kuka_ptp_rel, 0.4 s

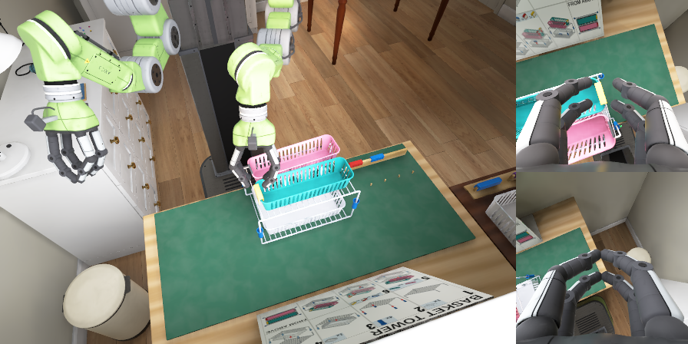R joints 23 -19 95 69 59 -147 149, 501 -380 385, 49 -21 -85, -39 -92 0, 0, tips 19 -8 146, 18 5 146, -18 6 146, -18 -7 146. L joints -27 -12 89 45 36 -116 137, 558 -31 273, 42 -16 -89, -31 -95 2, 27, tips 18 22 146, 18 -22 146, -18 -22 147, -18 22 146. Torso joints 693. Base. Camera 973 -102 870, -58 11 -80, 28 96 -8

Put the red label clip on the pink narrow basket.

R: PTP_REL {A1 -0.02, A2 0.13, A3 -0.10, A4 -0.07, A5 -0.06, A6 0.05, A7 -0.03}
R: GRIP(0.3)
L: PTP_REL {A1 1.04, A2 -3.84, A3 0.00, A4 5.52, A5 0.26, A6 3.73, A7 -7.91}
L: GRIP(27.6)
